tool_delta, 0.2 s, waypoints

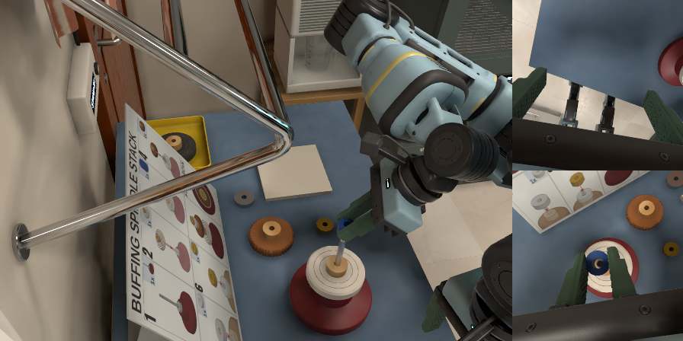R 149 611 473, -57 82 7, 11 0 99, 23. L 239 552 226, 0 100 0, -34 0 94, 110. Base. Camera 828, 1 72 69, 100 -2 0

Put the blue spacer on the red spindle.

R496500506500500500477 L500500500 B500500500
